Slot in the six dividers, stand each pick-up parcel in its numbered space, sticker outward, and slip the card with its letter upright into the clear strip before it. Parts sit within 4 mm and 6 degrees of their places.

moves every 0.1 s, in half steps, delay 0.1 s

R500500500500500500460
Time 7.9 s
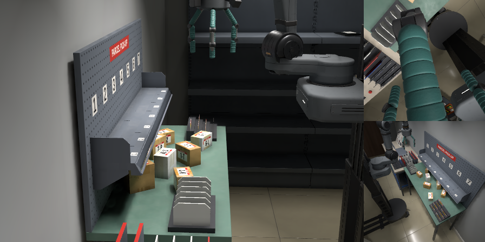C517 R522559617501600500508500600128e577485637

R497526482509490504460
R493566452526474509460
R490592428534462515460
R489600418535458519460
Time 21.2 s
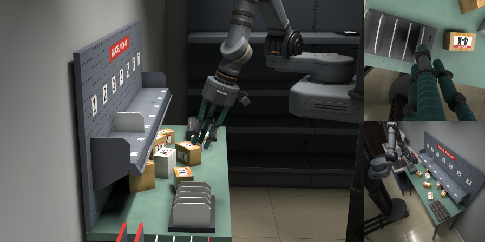C517 R512624599466594503422470555028e553501615

R498550501e498548499
R498550501e498550501
R500544500e500544500
R502542499e500542500
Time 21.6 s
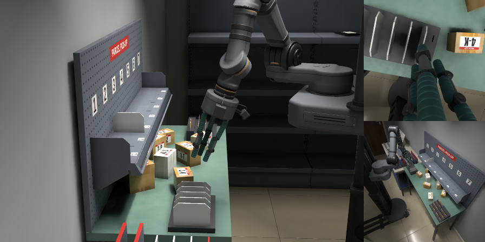C517 R512635599466594503422470556028e553512615

R502536499e502534501
R500530500e502532501
R498522501e503524503
R500510500
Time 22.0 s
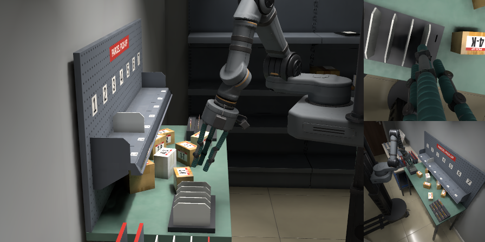C517 R512642599466594503422470556028e553519615

hold
hold
R500502500
hold
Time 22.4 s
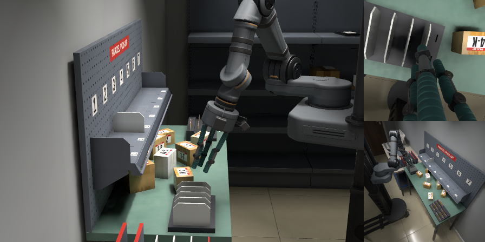C517 R512642599466594503422470556028e553519615

R498504501502500501500
R499510502510504507500
R498516501513504509500
R498524499501500502500
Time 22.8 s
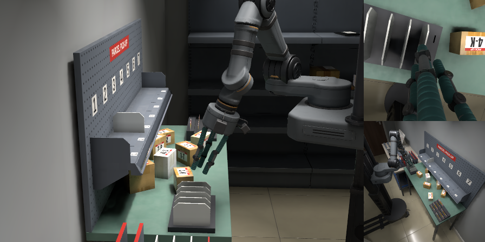C517 R512644599463592509425464555028e553522611

R496532499490496493500
R490542507490496495500
R481550507
R482550503
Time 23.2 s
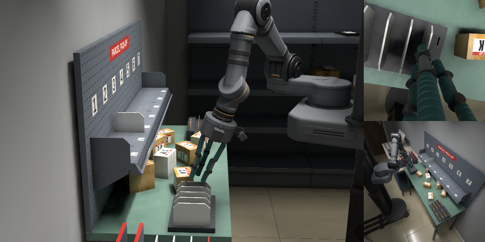C517 R509653600465594503423469555028e549529613

R484544501
R488530501
R492518502
hold
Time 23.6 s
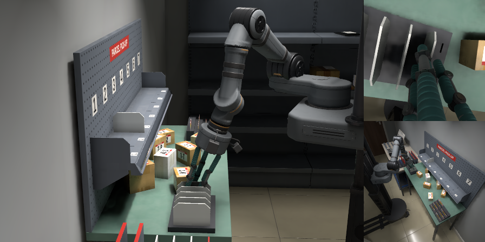C517 R506660600465594503423469555028e547536613

hold
hold
R500500500499500498472
hold
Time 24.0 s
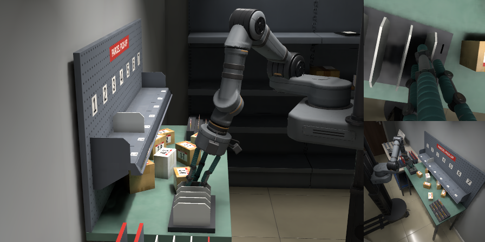C517 R506660600465594503422470555028e546536613

R500502500500500500500
hold
hold
hold
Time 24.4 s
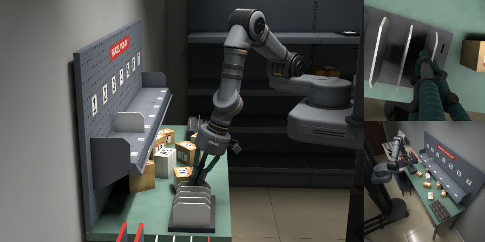C517 R507660600465594503422470555008e546536613

hold
hold
hold
hold
R500488500
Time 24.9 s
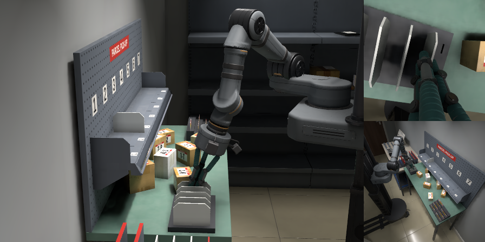C517 R506660600465594503422470555007e546536613

R500472500501500502500
R496452501506502507500
R488432501512506511500
R475406499517510516500
